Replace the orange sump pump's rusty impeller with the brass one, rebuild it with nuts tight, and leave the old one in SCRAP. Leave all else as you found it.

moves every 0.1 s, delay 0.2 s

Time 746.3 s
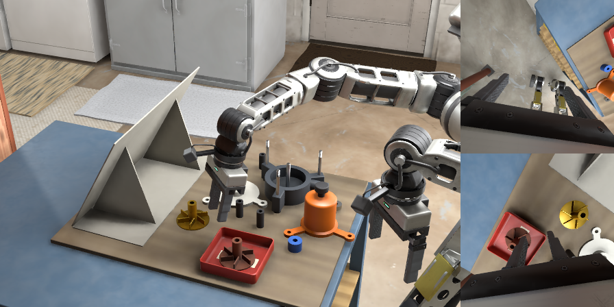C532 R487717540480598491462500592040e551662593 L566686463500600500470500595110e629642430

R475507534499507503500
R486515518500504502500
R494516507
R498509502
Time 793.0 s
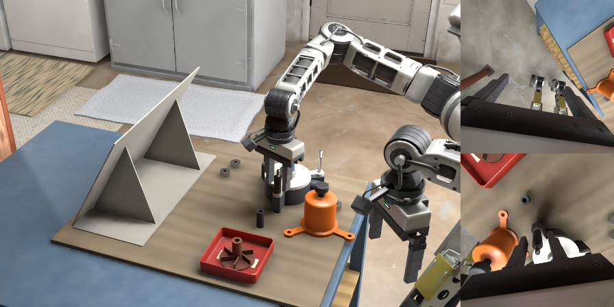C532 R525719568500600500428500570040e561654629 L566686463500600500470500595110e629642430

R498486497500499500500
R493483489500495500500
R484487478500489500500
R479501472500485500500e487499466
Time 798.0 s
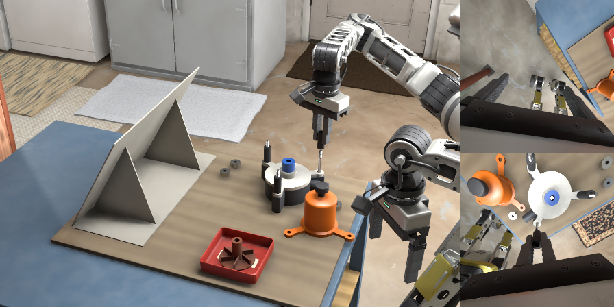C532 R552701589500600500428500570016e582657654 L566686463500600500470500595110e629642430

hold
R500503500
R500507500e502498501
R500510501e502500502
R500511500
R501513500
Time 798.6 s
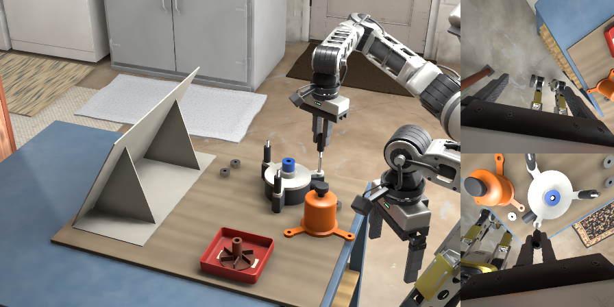C532 R552703589500600500428499570016e582657654 L566686463500600500470500595110e629642430

R501513500
R500508500
hold
hold
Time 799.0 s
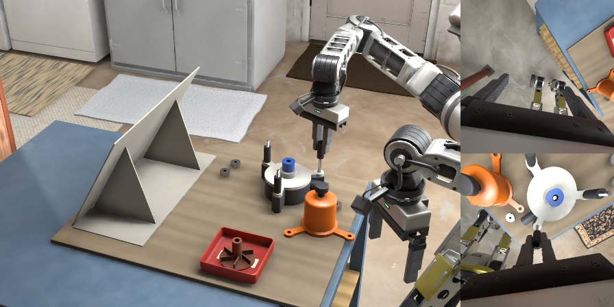C532 R552709589500600500428500570016e582659654 L566686463500600500470500595110e629642430

hold
R500508500
R500516500
R500520500
R500520500
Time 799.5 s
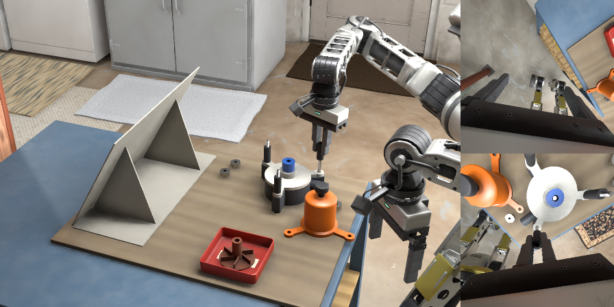C532 R552710589499600500428499570016e582659655 L566686463500600500470500595110e629642430

R500515500
R500509500
hold
hold
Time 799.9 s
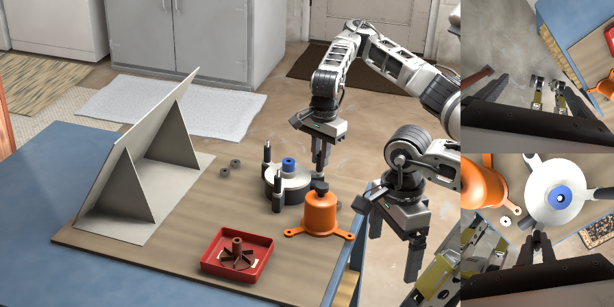C532 R552718589500600500428500570016e581662655 L566686463500600500470500595110e629642430

R500501500500501499540
R500501500500501499540
R500501500500500500540
R500500500500500501539
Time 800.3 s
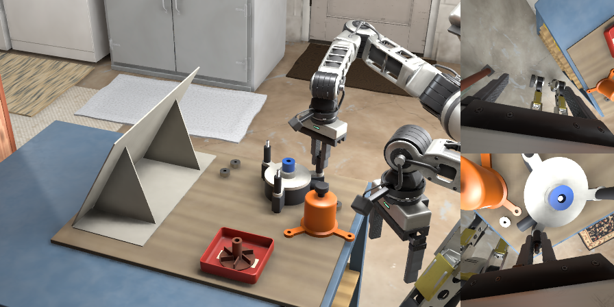C532 R552719589500600500429500570027e581662655 L566686463500600500470500595110e629642430

hold
hold
R500498500
R500491498
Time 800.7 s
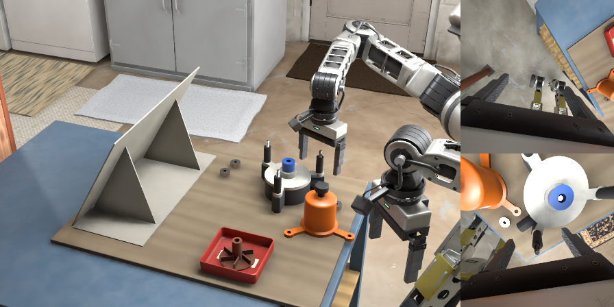C532 R552719589500600500429500570095e581662655 L566686463500600500470500595110e629642430

R500483494
R498478481500501500500
R497476467500502499500e481472475
R497476459500502499500
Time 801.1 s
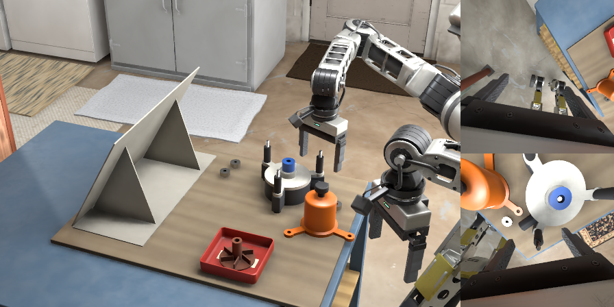C532 R552715588499600500429499570095e581661654 L566686463500600500470500595110e629642430

R496476457500502500500
R496477458500503500500
R496480459499503500500
R497494461499502500500
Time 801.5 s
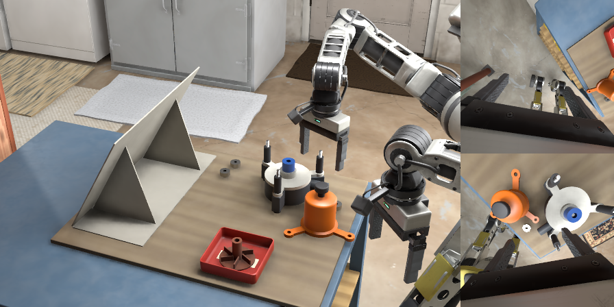C532 R550705572500600500431500572095e571649640 L566686463500600500470500595110e629642430

R498509466500502500500e487492468
R498514479e492497480
R499512492
R499508499
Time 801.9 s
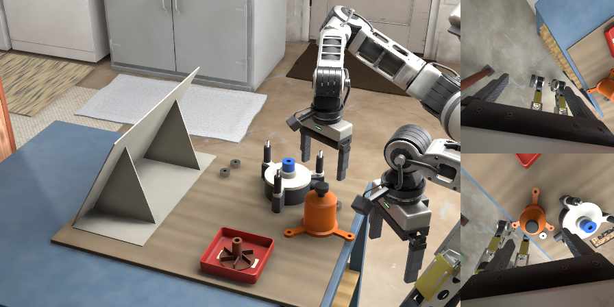C532 R549702555500600500434500575095e565642625 L566686463500600500470500595110e629642430

R500505500
hold
hold
hold
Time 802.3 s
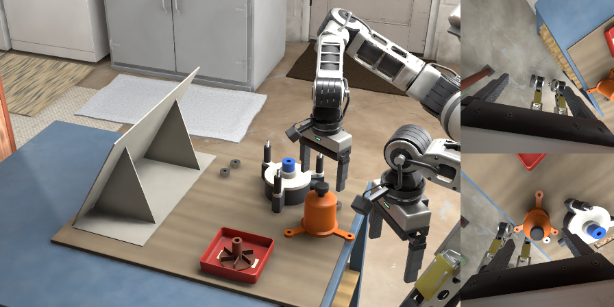C532 R548706552500600500434500575095e563643623 L566686463500600500470500595110e629642430

R500508500
R500517500
R500524500
R500527500
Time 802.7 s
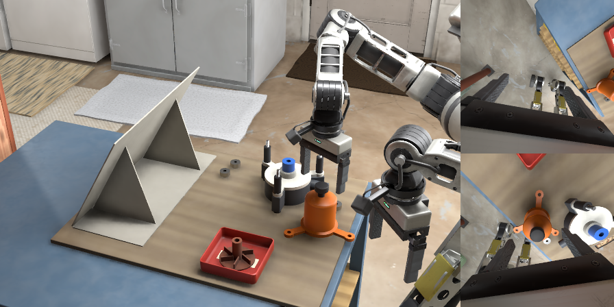C532 R549708553500600500434500575095e563644623 L566686463500600500470500595110e629642430

R500528500
R500526500
R500519501
R500511500
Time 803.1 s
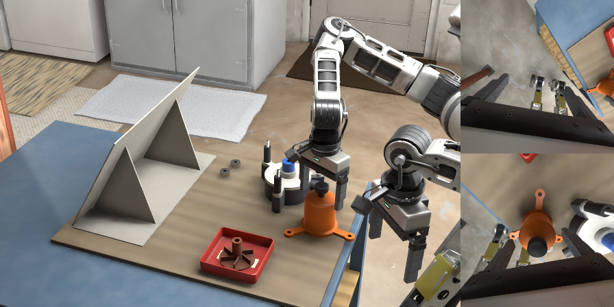C532 R548720553500600500434500575095e560648622 L566686463500600500470500595110e629642430

R500505500
hold
hold
R500499500
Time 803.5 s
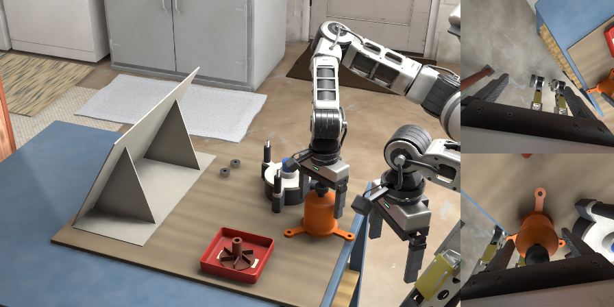C532 R549724553500600500434500575095e559651621 L566686463500600500470500595110e629642430

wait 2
R500500500500500500460
R500500500500500500460
R500500500500500500460
R500500500500500500460
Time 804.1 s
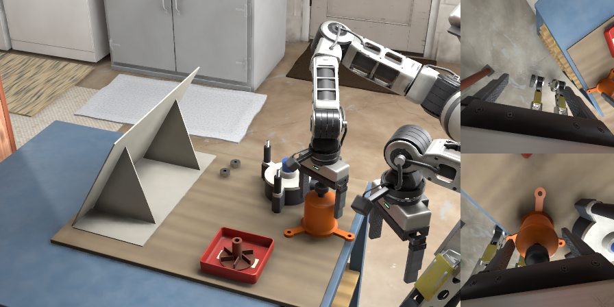C532 R549724553500600500434500575095e559651622 L566686463500600500470500595110e629642430

R500500500500500500490
R500500500500500500490
R500497500500500500490e502494501
R500491500
R500480500
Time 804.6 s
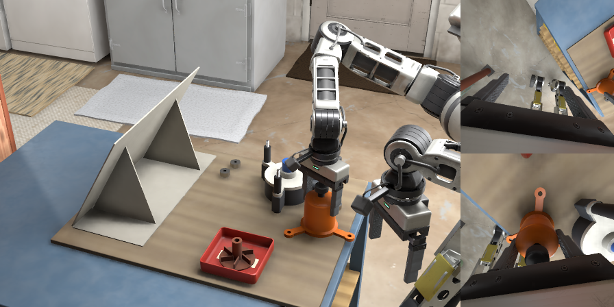C532 R549724553500600500434500575072e559651622 L566686463500600500470500595110e629642430

R500468499
R498459503499497501500
R494450511499492501500
R490451519500488500500
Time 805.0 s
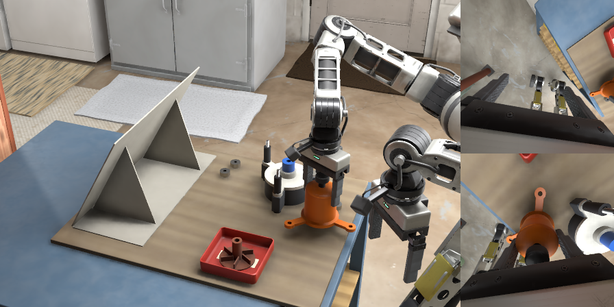C532 R549715553500600500434500575072e561647622 L566686463500600500470500595110e629642430

R488459524500485500500
R487468526500483500500
R486475528500482501500e510501518
R486478528500481501500e510502517
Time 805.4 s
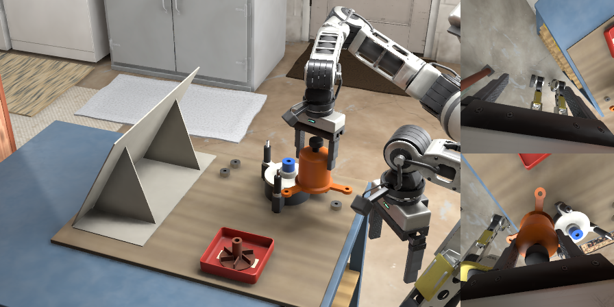C532 R544697562500600500420500560072e566644629 L566686463500600500470500595110e629642430

R485479529500481500500e509504515
R486481528500481500500e508505514
R486484528500481500500e507505513
R487494527500482500500e506508513
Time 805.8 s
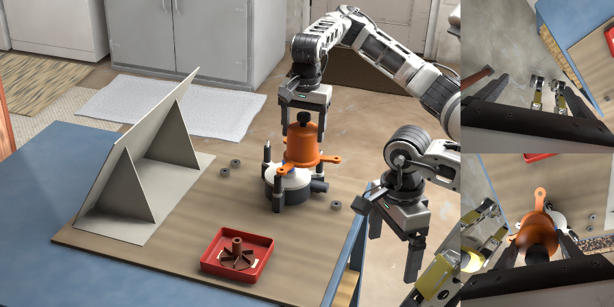C532 R538688575500600500406500535072e570646637 L566686463500600500470500595110e629642430

R488509523500484500500e505512513
R492515516500489500500e503511510
R497510507500495500500e502506506
R500503501e501502502
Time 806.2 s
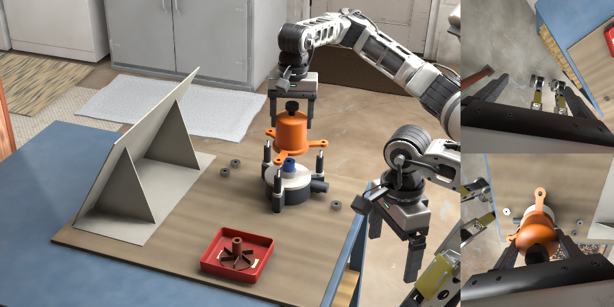C532 R533689586500600500401500511072e573650643 L566686463500600500470500595110e629642430

R501500499
hold
hold
hold
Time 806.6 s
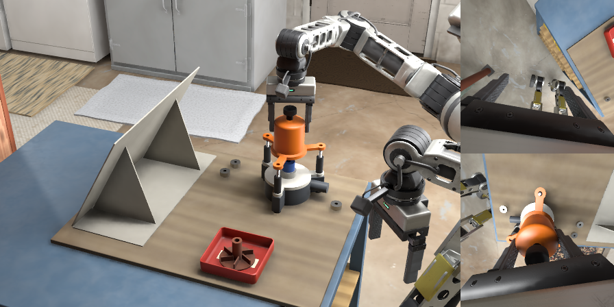C532 R532692586500600500400500508072e573652644 L566686463500600500470500595110e629642430

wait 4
R501496499
hold
hold
hold
R501500501
R501504501
R500507501
R500508500
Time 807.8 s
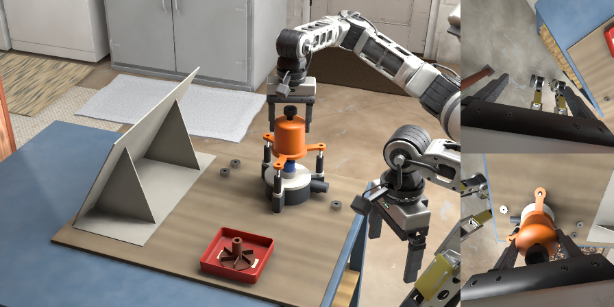C532 R532692586500600500400500508072e573652644 L566686463500600500470500595110e629642430

R501509500
R501508500
R500504500
hold
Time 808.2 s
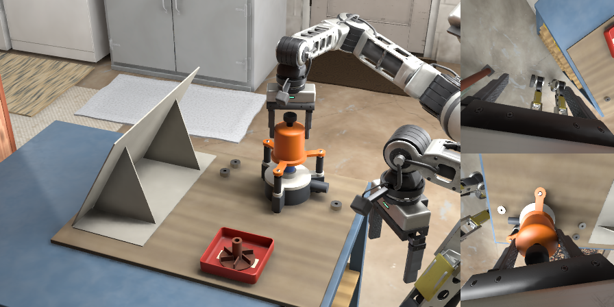C532 R532697587500600500400500508072e573654645 L566686463500600500470500595110e629642430

R501499500
hold
R501502500500500500523
hold
hold
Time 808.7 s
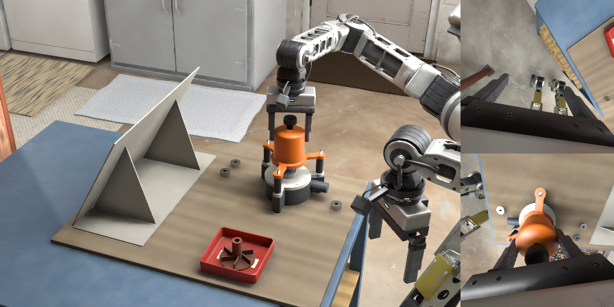C532 R532699587500600500400500508072e573654645 L566686463500600500470500595110e629642430

hold
R500499499
R499490497
R499481492500501500500
R498479477500503500500
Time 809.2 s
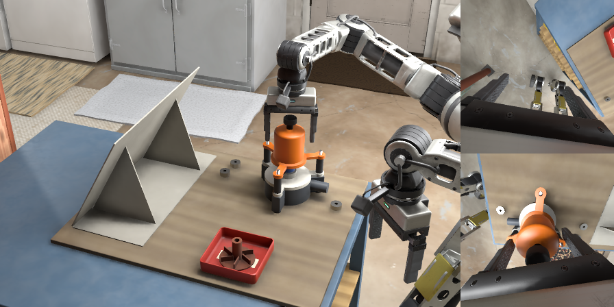C532 R533699586500600500400500508095e573654645 L566686463500600500470500595110e629642430

R498485463500505500500e486480471
R501501456500506500500
R507516457500506500500
R519525464500506500500
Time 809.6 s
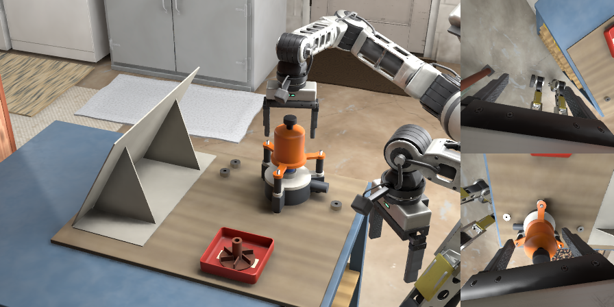C532 R532691577500600500401500513095e569648638 L566686463500600500470500595110e629642430

R530528473500506500500
R539529491500506500500
R542529507499506500500e508505518
R541529518499506500500
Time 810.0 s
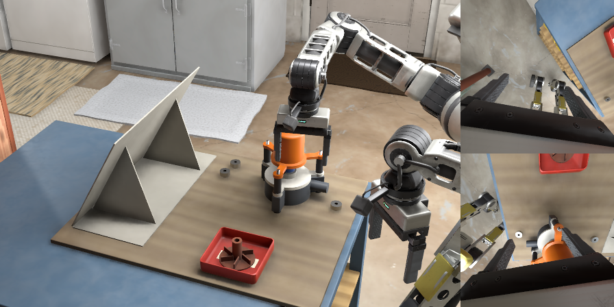C532 R539701561500600500402500522095e564647629 L566686463500600500470500595110e629642430

R536530520500505500500
R524538516500504500500
R514544510
R507538505500501499500
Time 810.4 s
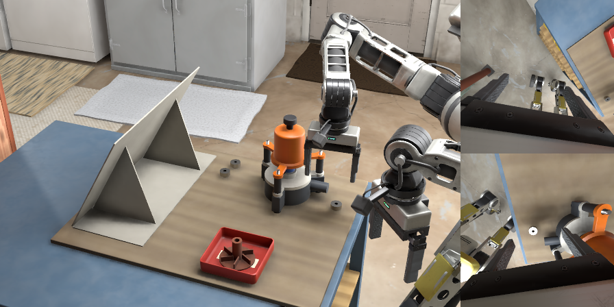C532 R557714566499600500405499530095e568651637 L566686463500600500470500595110e629642430

R504525502
R502513501
R500505501
R499502500
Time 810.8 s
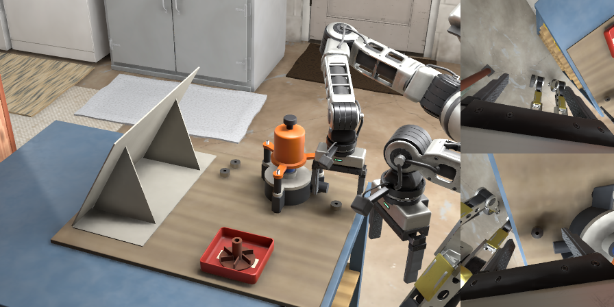C532 R561730569500600500405500532095e567658639 L566686463500600500470500595110e629642430

hold
hold
R500499500
hold
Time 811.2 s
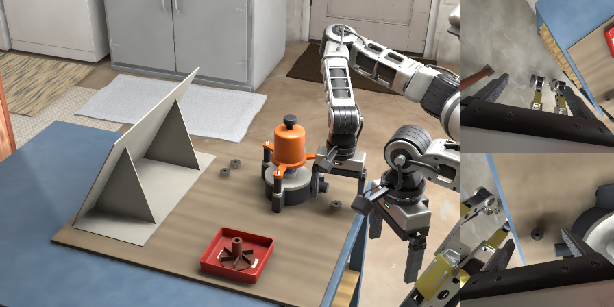C532 R561731569500600500405500532095e566659639 L566686463500600500470500595110e629642430

hold
R500508500500500500460e499498499
R500515500500500500460e497502497
R500513500500500500460
R500509501500500500481
hold
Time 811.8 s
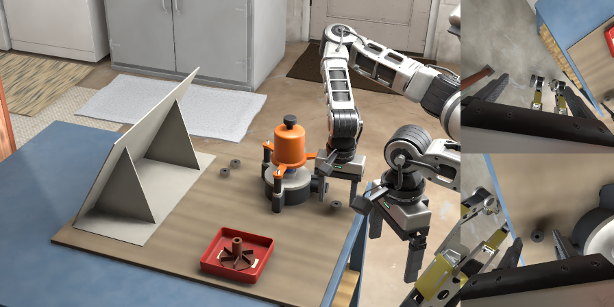C532 R561734569500600500405500532055e566659638 L566686463500600500470500595110e629642430

R500501500
hold
hold
R500500500500500500464
hold
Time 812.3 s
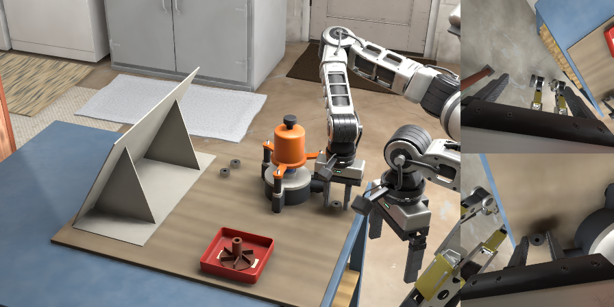C532 R561737569500600500405500532036e565660638 L566686463500600500470500595110e629642430

hold
hold
R500493500
R500481500
R497470498500493500500
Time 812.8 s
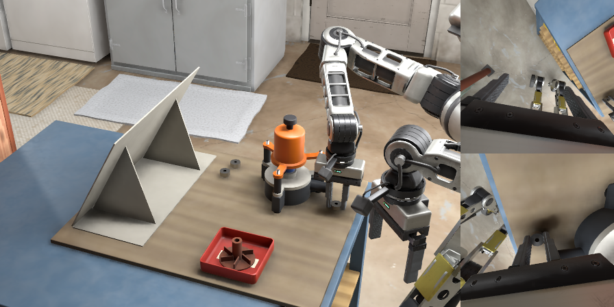C532 R561737569500600500405500532025e565660638 L566686463500600500470500595110e629642430

R492465495500481500500
R485465492500469500500
R481469490500459500500e498488491
R479474491500455500500e497490490
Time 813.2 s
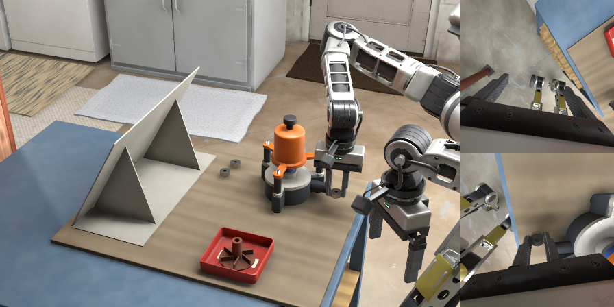C532 R559725569500600500402500520025e567657639 L566686463500600500470500595110e629642430

R478476492500454500500e496494490
R477478494500453500500e495497491
R477479495500453500500e495498491
R476480497500454500500e496498492
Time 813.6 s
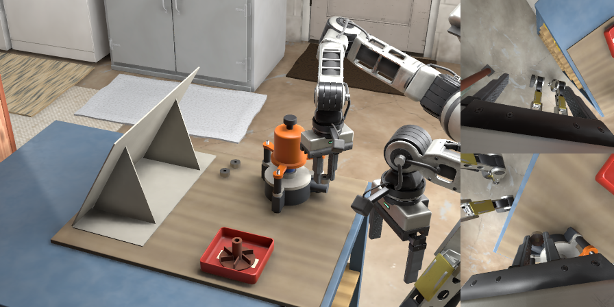C532 R550713565500600500410500456025e566653635 L566686463500600500470500595110e629642430

R476481499500454501500e496499493
R477481501500453501500e496500493
R477481503500453500500e497499494
R477486504500453500500e497501495
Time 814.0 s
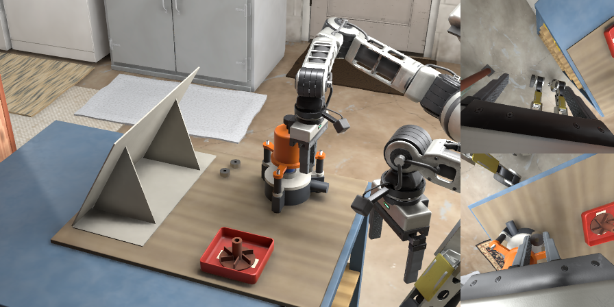C532 R540704563500600500459500409025e564652632 L566686463500600500470500595110e629642430

R477495506500453500500e496504496
R479505507500457500500
R482515506500464501500
R489517505500475501500
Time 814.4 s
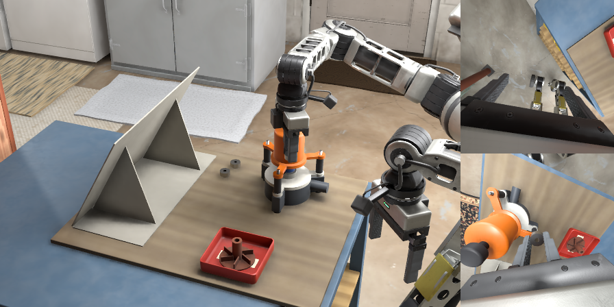C532 R530698565501600500528500404025e562653629 L566686463500600500470500595110e629642430

R495512502500488500500
R499505500
R500502500
hold
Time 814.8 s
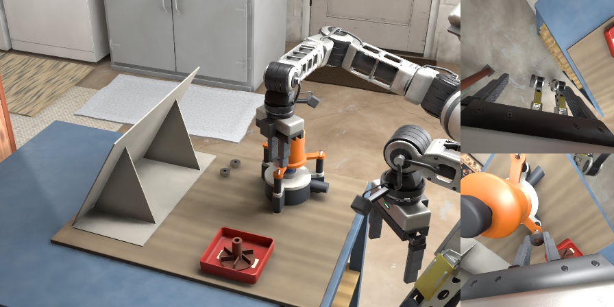C532 R524704568500600500562500422025e561657629 L566686463500600500470500595110e629642430

hold
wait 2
R500502500
R500504500
R500506500
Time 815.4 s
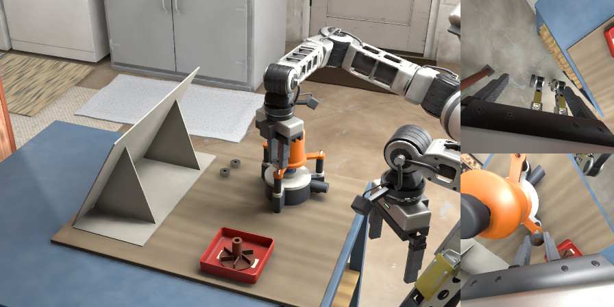C532 R524704568500600500562500422025e561657629 L566686463500600500470500595110e629642430

R500506500
R500506500
R500506500
R500504500
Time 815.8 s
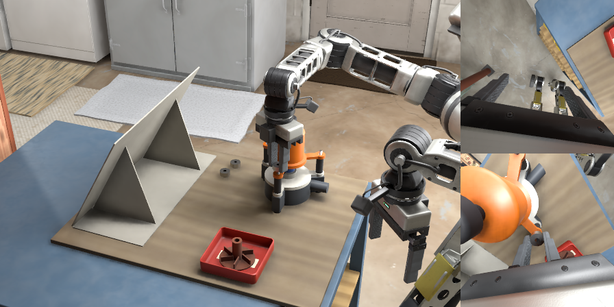C532 R524707568500600500562500422025e561658630 L566686463500600500470500595110e629642430

hold
hold
R500501500500521500500
R500501500500543500500e502494500
R500501500500551500500
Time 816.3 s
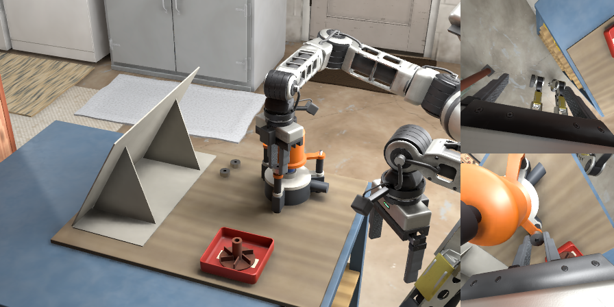C532 R524708568500600500562500422025e560658630 L566686463500600500470500595110e629642430

R500501499500551500500
R500501499500551500500
R500501499500551500500
R500501499500550500500e501495499
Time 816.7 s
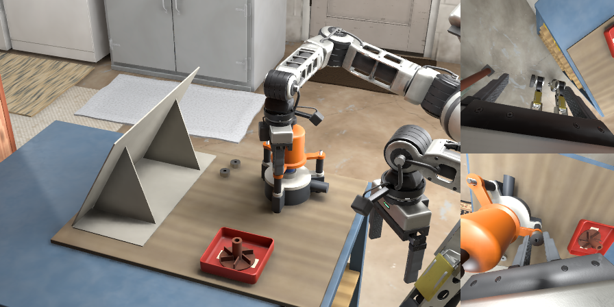C532 R524708568500600500497500400025e561657630 L566686463500600500470500595110e629642430

R500501499500550500500
R500501499500551500500
R500501499500551500500
R500501498500551500500e501493498
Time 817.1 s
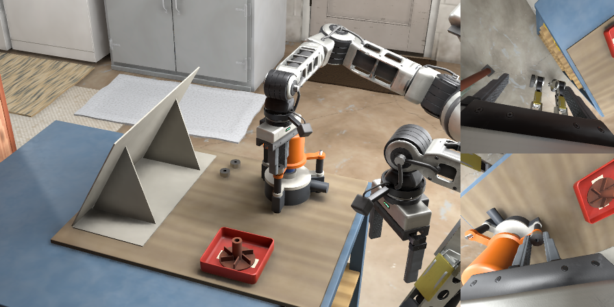C532 R524708568500600500429500429025e562655630 L566686463500600500470500595110e629642430

R500501498500551500500
R500501498500551500500
R500501498500551500500
R499501498500551500500e501494497
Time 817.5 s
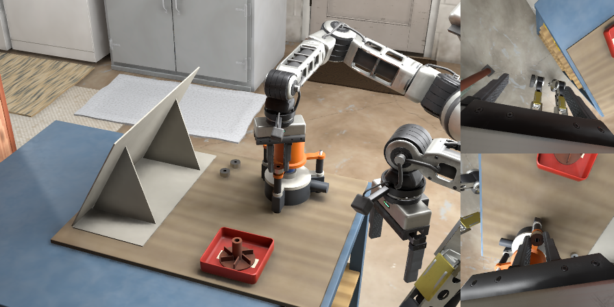C532 R525708568500600500400500499025e562653630 L566686463500600500470500595110e629642430

R499501498500550500500
R499501498500550500500
R499501499500551500500e501493497
R499501499500551500500
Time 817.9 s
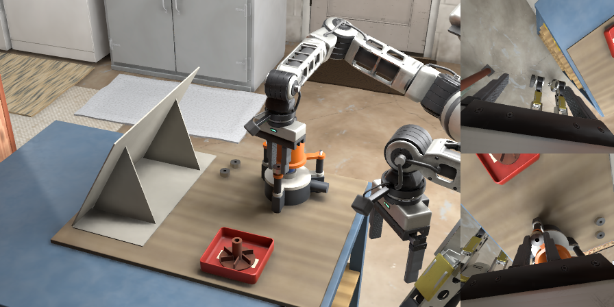C532 R525708568500600500427500569025e563651629 L566686463500600500470500595110e629642430

R499501499500551500500
R499501499500551500500
R499501499500551500500e502492496
R499501499500551500500
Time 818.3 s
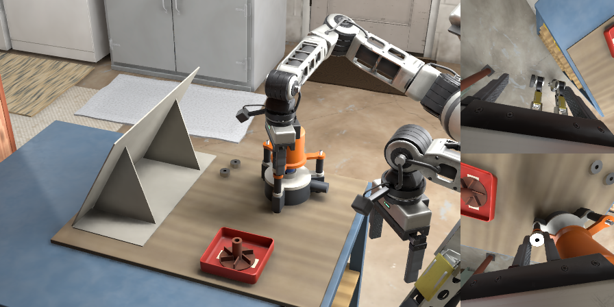C532 R525708568500600500495500600025e563648629 L566686463500600500470500595110e629642430

R499501499500551500500
R499501500500551500500
R499500500500547500500
R499500500500529500500
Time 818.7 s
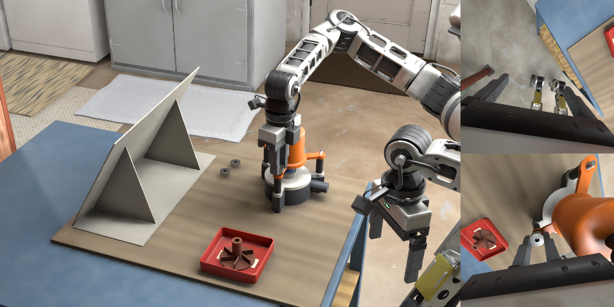C532 R525708568500600500566500575025e564646627 L566686463500600500470500595110e629642430

R499500500500511500500
hold
hold
R499500500500499500511
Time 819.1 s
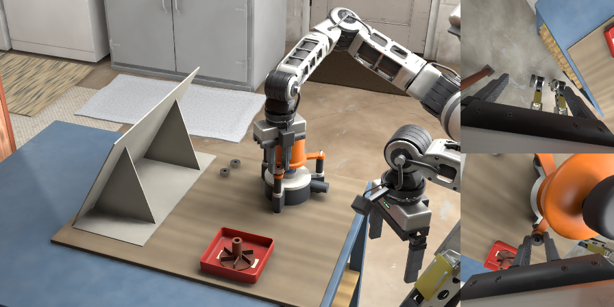C532 R525708568500600500592500538025e565644627 L566686463500600500470500595110e629642430

hold
hold
hold
R501500500500496500500
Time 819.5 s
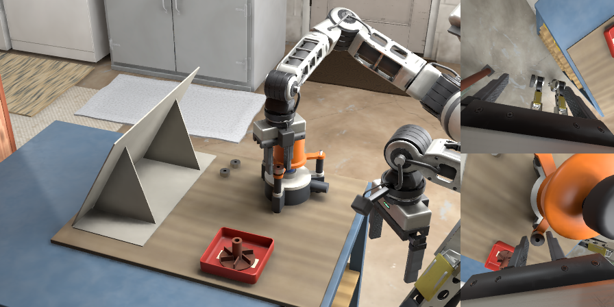C532 R524708568500600500592500538036e565644627 L566686463500600500470500595110e629642430

R500501500500478500500e500500500
R500501500500459500500
R500500500500450500500
R500500500500448500500
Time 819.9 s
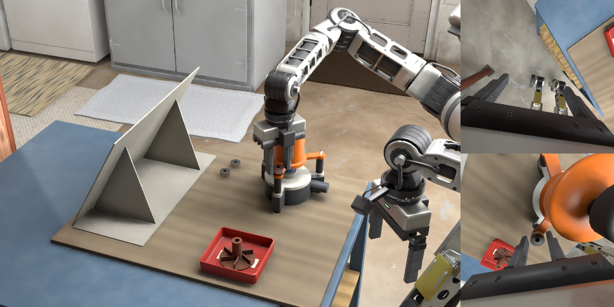C532 R524709568500600500586500551036e565644627 L566686463500600500470500595110e629642430

R500500500500448500500
R500500500500448500500e499504502
R500500500500448500500
R500499500500448500500
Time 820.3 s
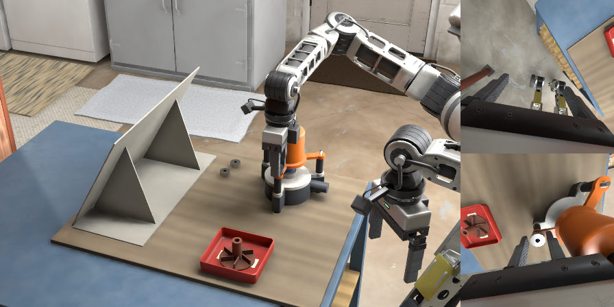C532 R524708568500600500526500596036e563648628 L566686463500600500470500595110e629642430

R500500500500448500500
R500500500500448500500
R500500500500448500500e499504501
R500500500500448500500
